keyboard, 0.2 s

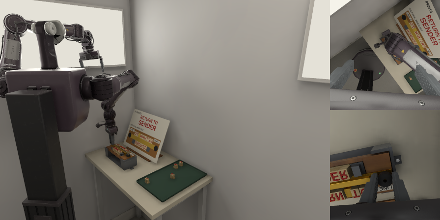R -387 637 1398, 0 100 0, -57 0 82, 24. L -457 125 1364, 10 99 13, 99 -10 3, 110. Base. Camera 738, 0 28 96, 100 1 0

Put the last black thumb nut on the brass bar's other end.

R> f3 x8
